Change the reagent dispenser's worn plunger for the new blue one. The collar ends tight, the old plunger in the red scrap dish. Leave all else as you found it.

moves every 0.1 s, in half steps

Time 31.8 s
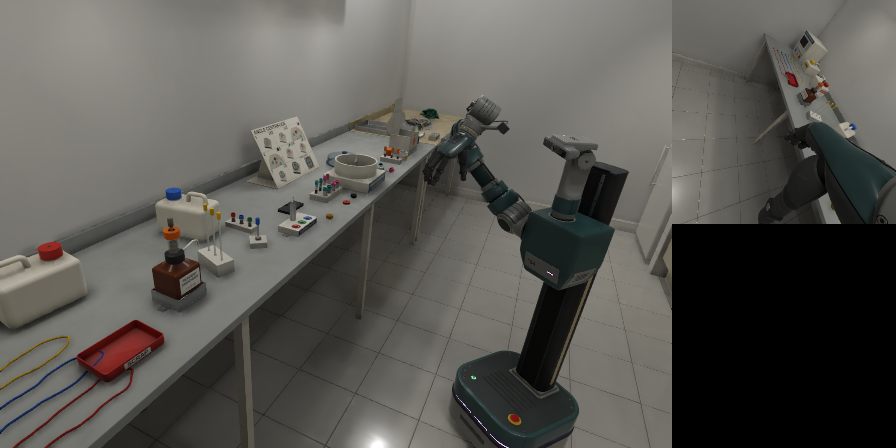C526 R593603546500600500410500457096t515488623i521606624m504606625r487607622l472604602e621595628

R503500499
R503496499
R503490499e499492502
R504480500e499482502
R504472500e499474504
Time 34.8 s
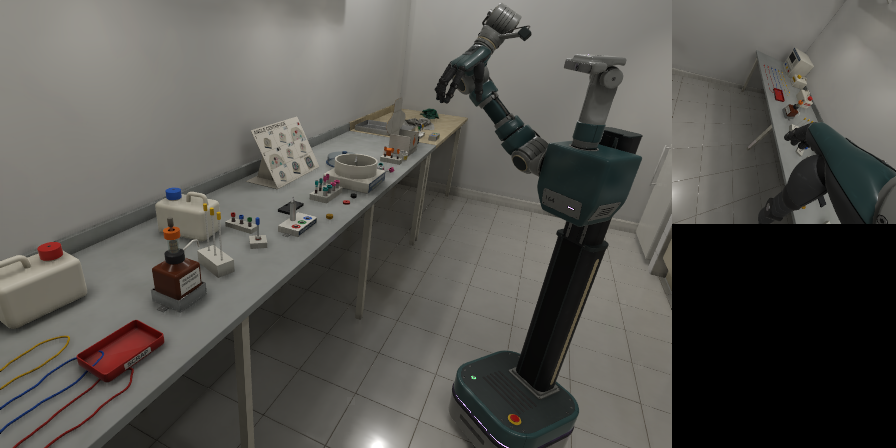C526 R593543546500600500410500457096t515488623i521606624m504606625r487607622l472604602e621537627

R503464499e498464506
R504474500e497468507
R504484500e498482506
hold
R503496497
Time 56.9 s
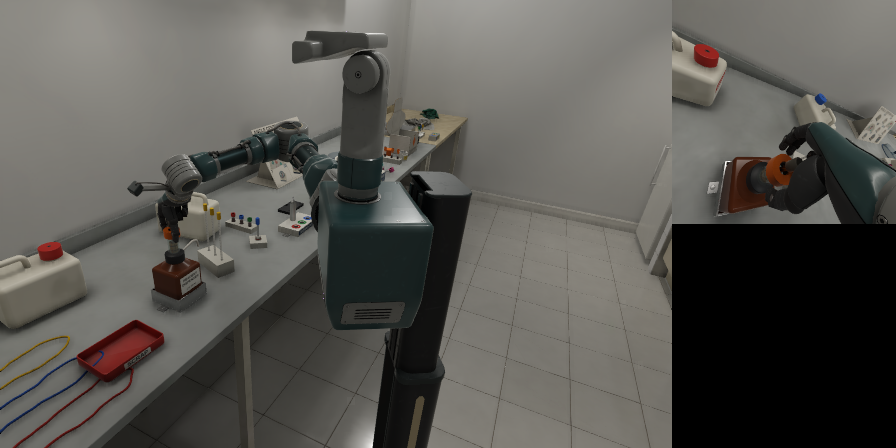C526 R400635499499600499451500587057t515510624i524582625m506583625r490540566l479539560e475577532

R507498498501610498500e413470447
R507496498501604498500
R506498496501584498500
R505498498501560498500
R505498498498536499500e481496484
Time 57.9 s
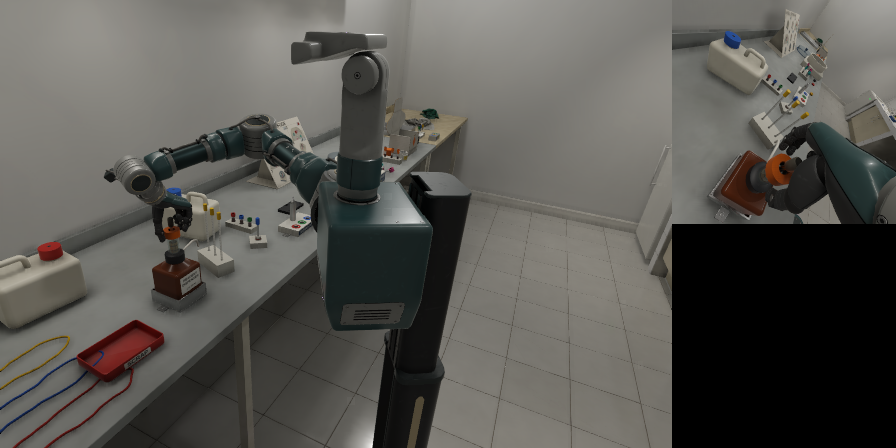C526 R401635499500600500540500592057t515510624i524582625m506583625r490540566l479539560e457572520

Rt500507500i500493500m500493500
R503496497500498500500t500512500i500488500m500488500
Rt500504500i500496500m500496500
Rt500505500i500498500m500498500r500500499l500500499
Rt500510498i500498499m500498498r500500497l501500497
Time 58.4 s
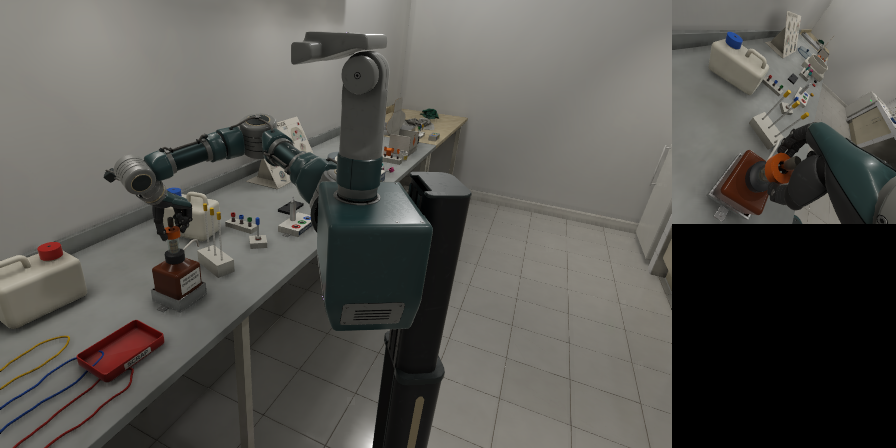C526 R401634499500600500539500592042t515518624i524574625m506575625r490540566l478539560e457572520

Rt501517497i499493499m500493498
R503498499500498500500r500500497l501501497
R502498501500482500500t501516497i499492499m500494499r500500497
R502498501500462500500i499491499m500494499r500500497l500500498
R501498503500432500500t501517497m500494499r500500497l500500498
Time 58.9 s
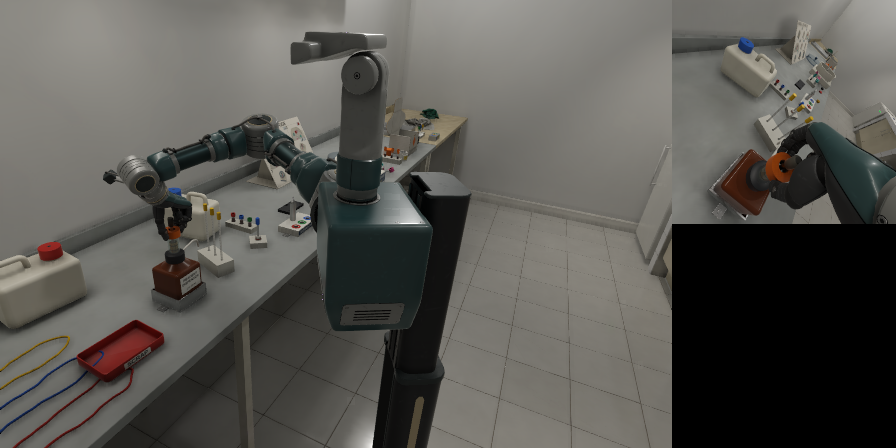C526 R401634499500600500526500597035t515521624i523571625m506570624r490540561l479540555e459572522

R501498503500406500500t501517496r500500497l500500498e561508543
R499498502500392500500t501518496l500501498
R500500500500390500500t501517497i500494499m500496499r500501498l500501498
R498500499500390500500
R498500499499390502500t501516497r500501498l500501498
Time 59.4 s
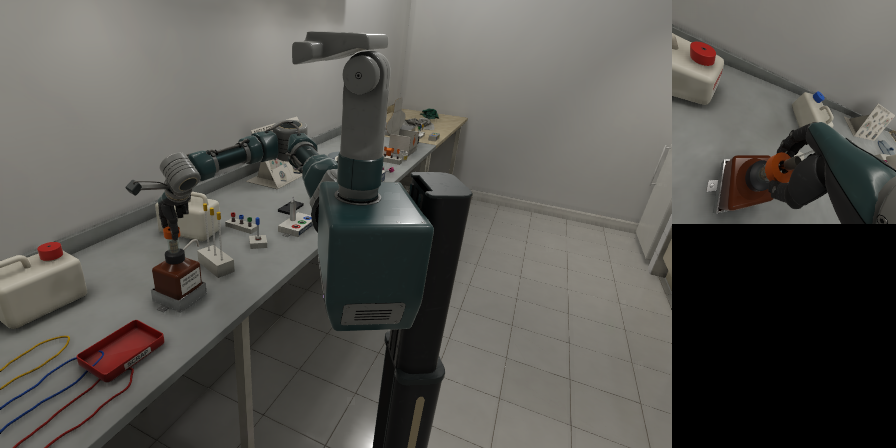C526 R400634499501600500436501577035t515520625i524571625m506570625r490541558l478541552e479578534

R499500497499390502500t501515497i499495499m500497499
R499500497499394502500t500513497r499501499
R499500497499400502500i499496499m500498499r499502499
R499500497499408502500
R500500496499412502500t500516497i500494499m500496499
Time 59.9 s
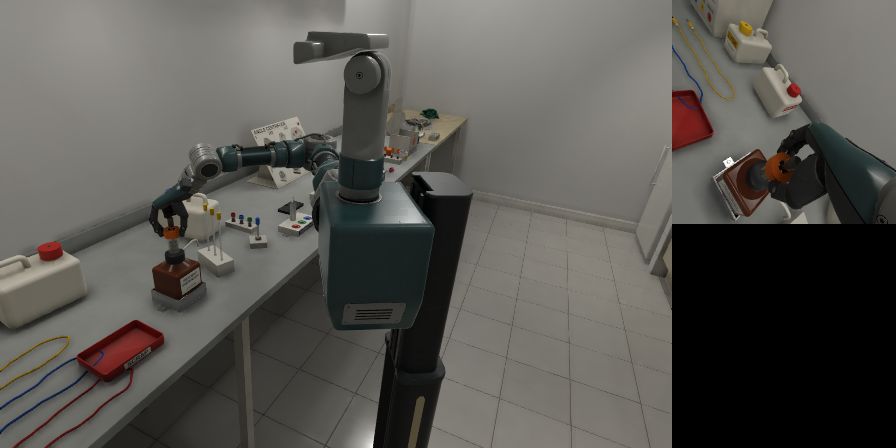C526 R400634499501600500400501493035t516521624i523571625m506570624r490543556l478542551e497587539

R500500496499414502500t500518496i500493498m500495499
R500500496500414500500t501518496
R500500496500412500500
R500500496500410500500i499493499
R502500494500406500500e440474483
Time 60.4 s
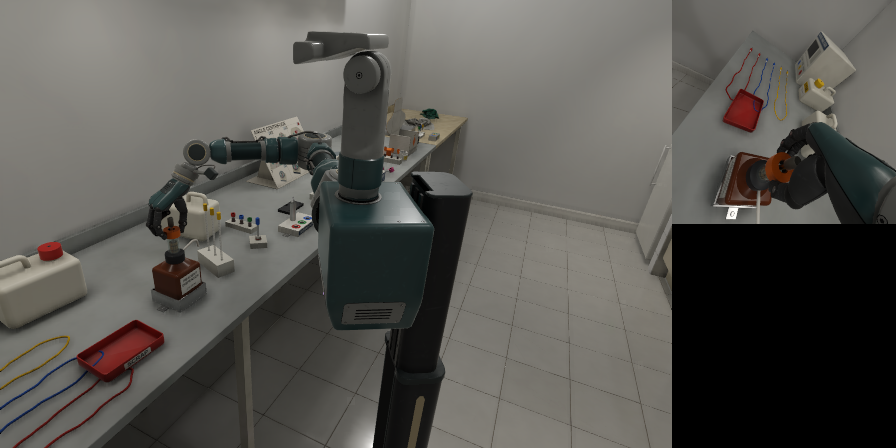C526 R400634499500600501436501423035t516521624i524571625m506570624r490543556l478542551e491585538

R502500494498398499500
R503500493498392499500e408468466
R505502493500388500500e401470457
R505500493501388498500e404478450
R507500494501390498500e409488447
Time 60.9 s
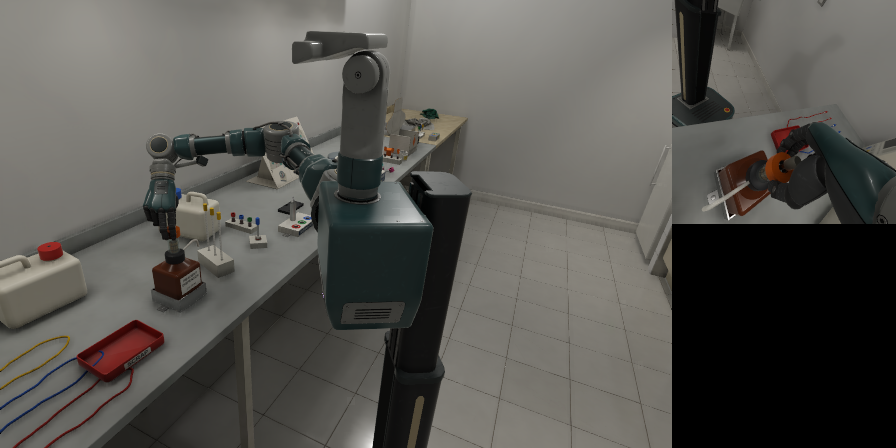C526 R400634498499600500520500402035t516521624i524571625m506570624r490543556l478542551e469577529

R507502494501390498500e420486445
R508500497501388498500e431480445
R508500497501398498500
R506500496501420498500
R505500498501448498500
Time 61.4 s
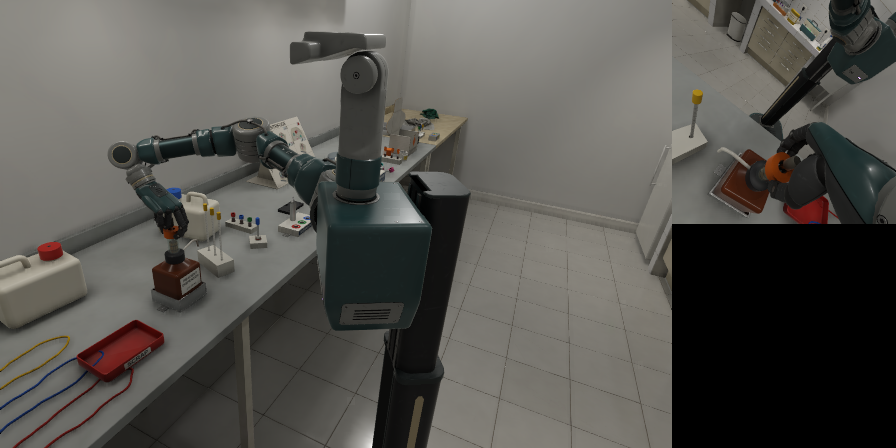C526 R401634498499600499594500466035t516521624i524571625m506570624r490543556l478542551e454574517

R505500498501476498500
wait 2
Rt499510498i499496499m500498499
Rt500501500i500499500m500499500
Rt500499500i500501500m500501500
R505500498500502500500t500499500i500502500m500502500
R503500497500512500500t500499500i500503500m500503500
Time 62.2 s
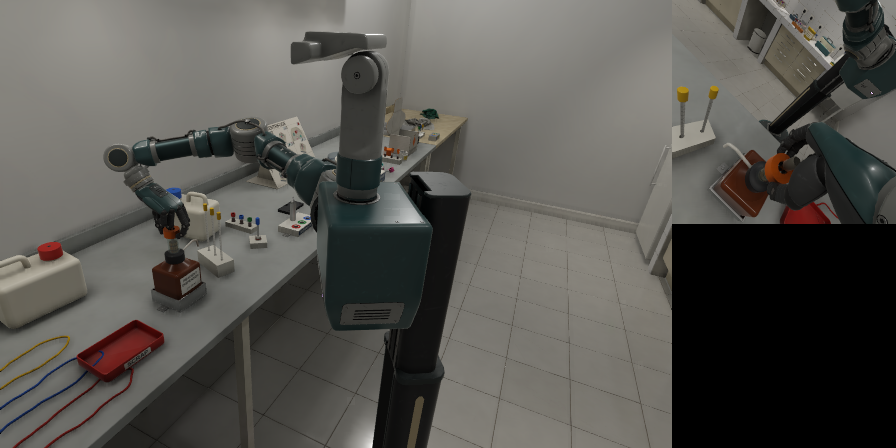C526 R401634498500600500597500476039t516518624i524572625m506571624r490543556l478542551e453574517

R503500497502528501500t500499500i500503500m500503500e505500504
R503500497502562501500t500494499i500508500m500509500r500499502l500499501
R501498498499592502500t500492500i500508501m500510501r500498506l501498505e534510533
R500498500499606502500t499494500i500506500r500499504l500499504
R501498498499610502500t499498500i500503500r500497504l500500504
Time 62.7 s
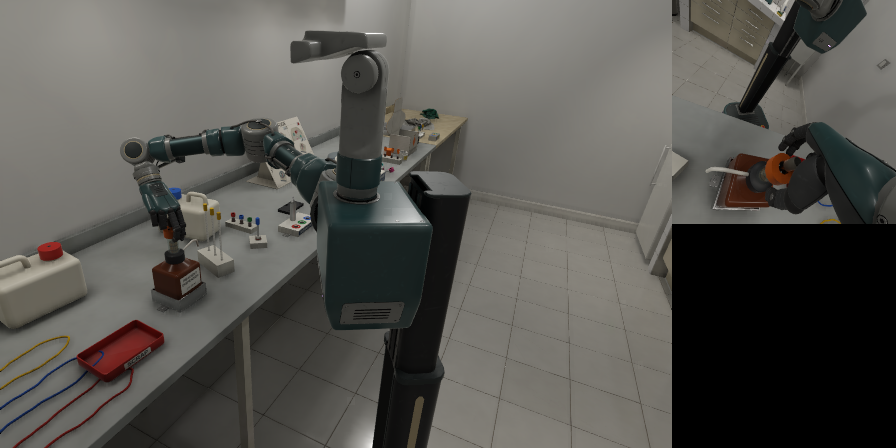C526 R401634498500600500564500423057t516510624i524581626m506582625r490541560l478540554e460575523

R501498498499610502500r500498504l501499504e581512551
R499496497499610502500t500501500l501499504
R499496497499610502500
R500498500499610502500r500501502
R500498500499604502500l500500501
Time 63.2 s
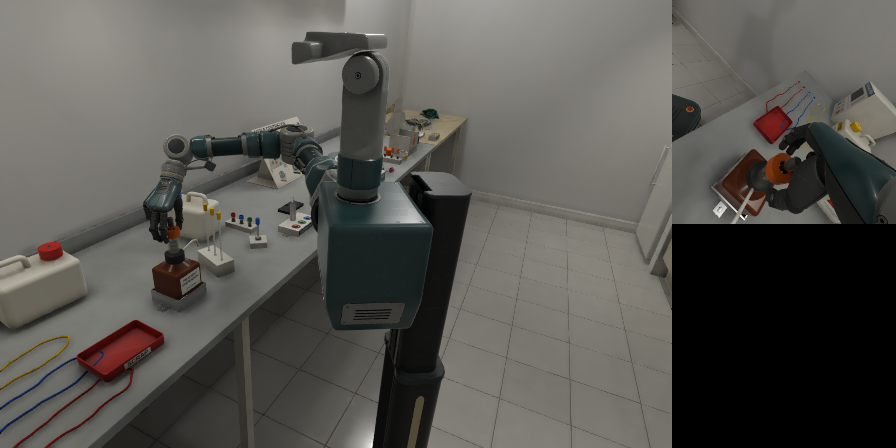C526 R400635498501600500467501406057t515511624i524583625m506583625r490540565l479539559e484581536

R500496500501598503500
R501496498501592503500
R501498498499586502500
R503498499499584502500
R503498499499586502500
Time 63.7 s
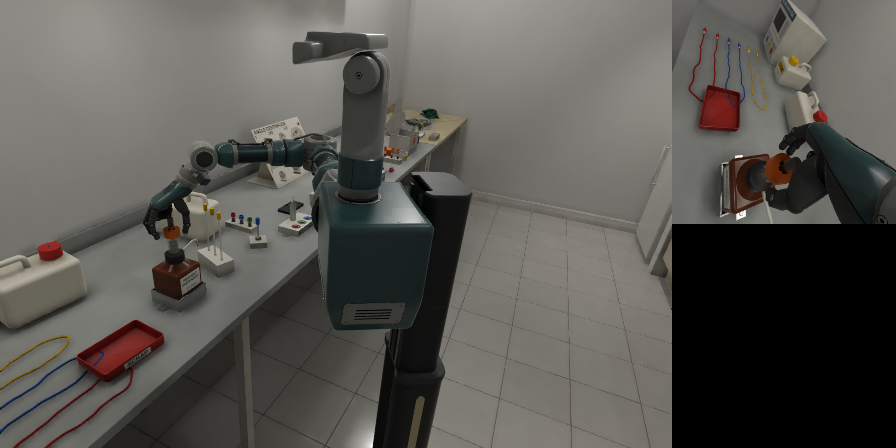C526 R400634499501600500407501463057t515511624i524583625m506583625r490540566l478539560e497587539

R502498501501588503500
R502498501502590501500
R503498499500596500500
R503498499500602500500e437466484
R502498501502606501500
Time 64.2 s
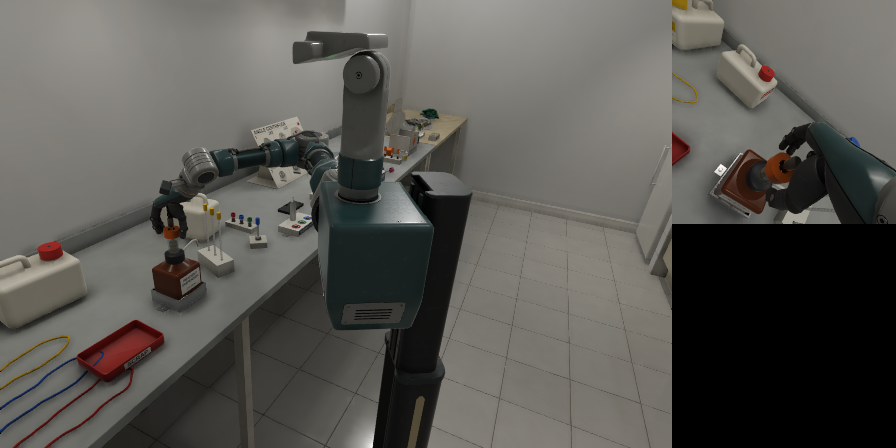C526 R400634499500600499412501547057t515511624i524583625m506583625r490540566l478539560e489583537

R502498501502608501500e407448464
R504500500500610500500
R506496500502610501500
R507500498501610498500
R505498498501600498500e432484454
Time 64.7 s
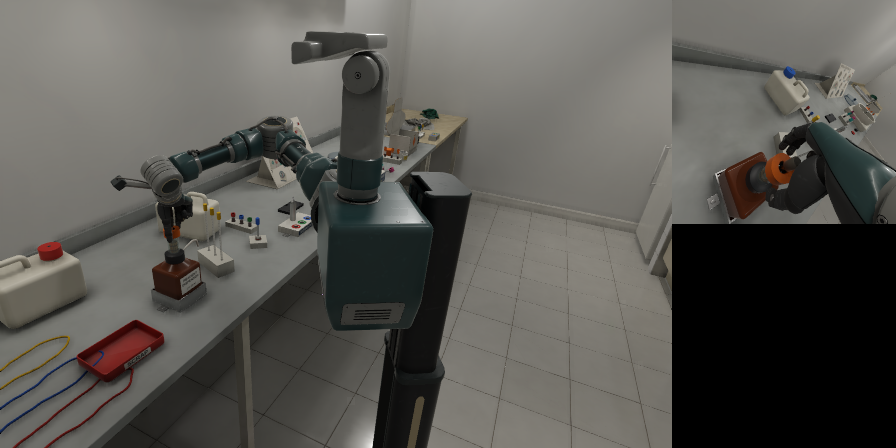C526 R401634499499600500484500599057t515511624i524583625m506583625r490540566l478539560e465574526

R506498496501580498500
R506498496501556498500
R505498498499532497500
R503498499498516499500
hold
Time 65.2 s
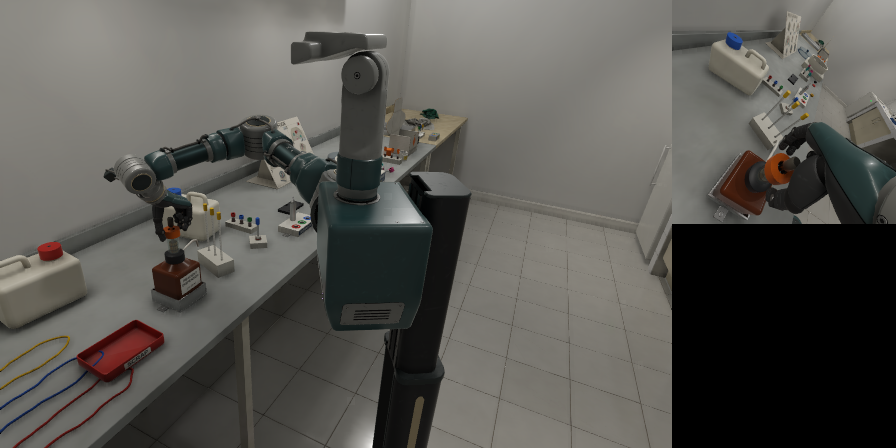C526 R401634499500600500540500592057t515511624i524583625m506583625r490540566l478539560e457573521

hold
hold
Rt500505500i500495500m500495500
R503498499502498501500t500511500i500489500m500489500
Rt500512500i500488500m500488500
Rt500504500i499498500m500498500
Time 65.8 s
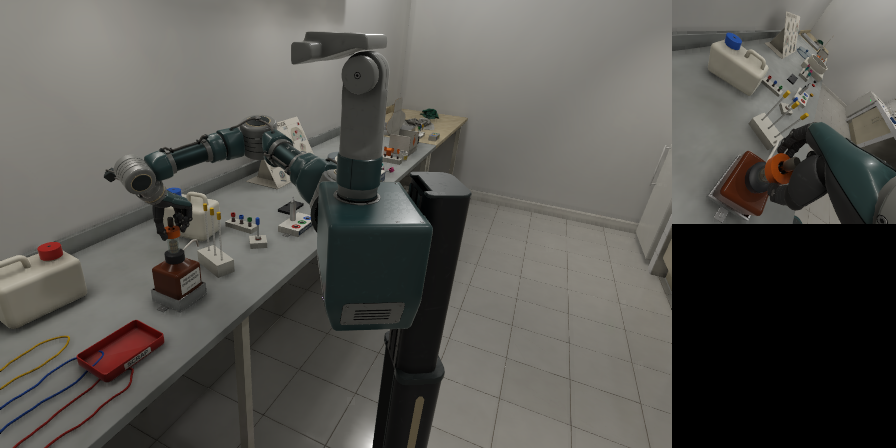C526 R401634499500600500539500592040t515518625i524573626m506573625r490540566l478539560e457573520

Rt501508499i499499500m500500499r500500498l501500498
R503498499t501514497i499497499m500497498r500500497l501500497
Rt501516497r500500497
R503498499500496500500t501517496i500492498m500492498r500500497l501500497
R502498501500482500500r500500497
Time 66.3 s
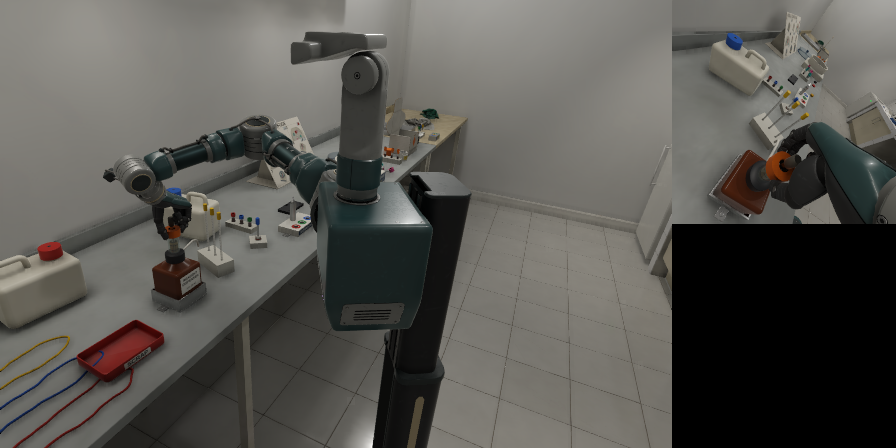C526 R401634499500600500539500592035t515522624i523572625m506571624r490540563l479539557e457573520

R502498501500462500500i499491499r500500497l500500498
R501498503500432500500i499492499r500501497l500500498e539498528
R499498502500406500500t501518497m500495499l500500498
R499498502500392500500t502518496r500501498l500501498
R500498500500390500500
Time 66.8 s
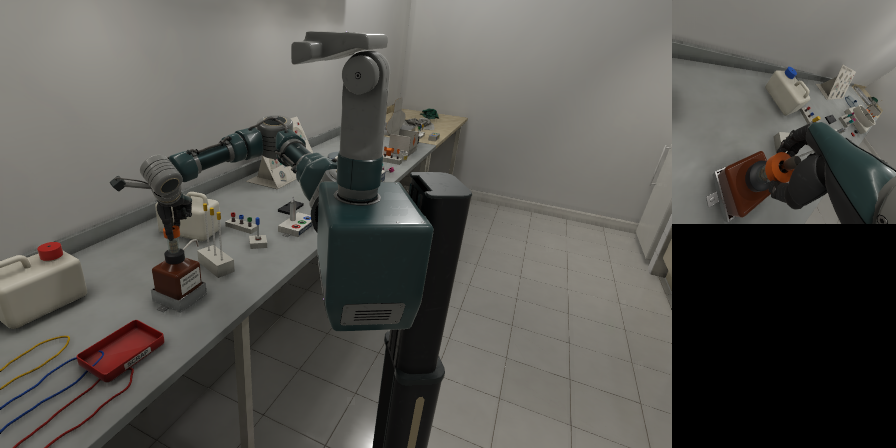C526 R401634499500600500472501596035t515521624i523571625m506570624r490541558l479540553e469575529

R500498500500390500500t501517496i500494498r500501498l500501499
R498498499500390500500
R499498497500390500500
R499498497499394502500t500518496r499501499l500501499
R499498497499400502500
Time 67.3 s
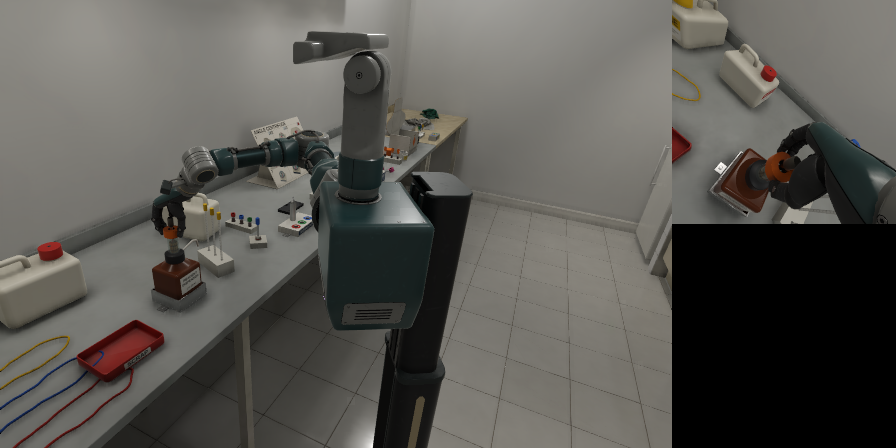C526 R400634499502600500407502536034t516521624i524571625m507570624r490542556l478541552e492585538

R500498496499408502500
R500498496499412502500
R500498496499412502500
R500500496499412502500
R500500494500410500500
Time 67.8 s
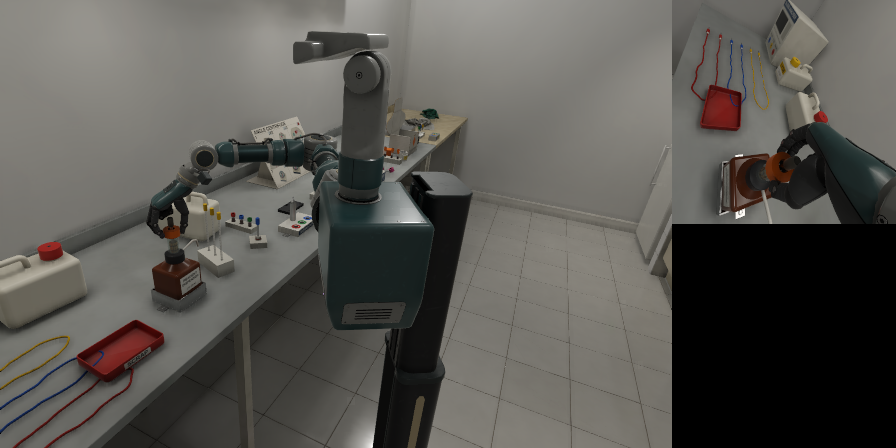C526 R400634499500600500415500447034t515521624i524571625m507570624r490542556l478542551e496587539

R502500494500410500500
R502500494498404499500
R505500493501396498500e418460473
R505500493501392498500e407452464
R505500493501390498500t503518496i499493499r500501500
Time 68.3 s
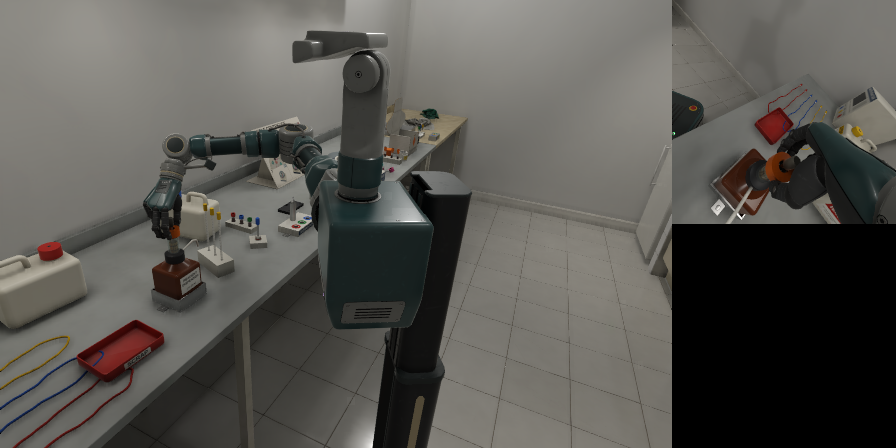C526 R400634498500600500481500402034t515521624i524571625m507570624r490542556l478542551e478578533

R507500494501390498500
R508500495501388498500e411486446
R510500495501388498500e419486445
R510500497503390499500e434486449
R509500499503402497500t499518496e448490456
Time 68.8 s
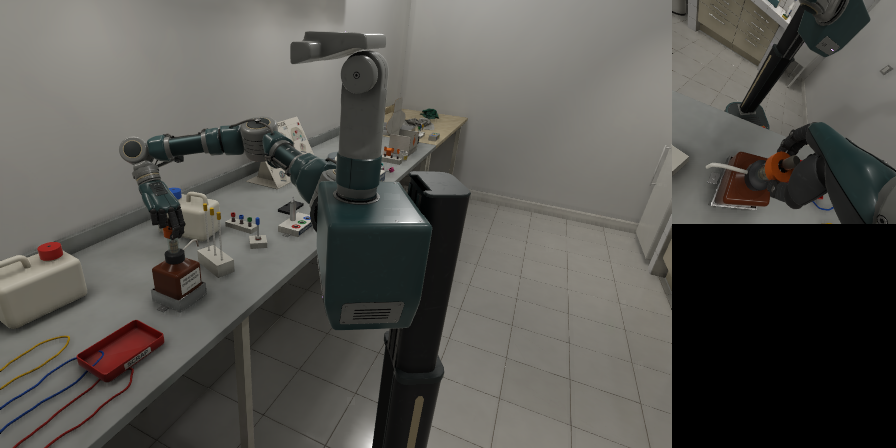C526 R400634498499600499581501441034t517521624i524571625m506569624r490543556l478542551e457574520

R507500498503422497500
R507500498503450497500
R507500498503478499500
hold
hold
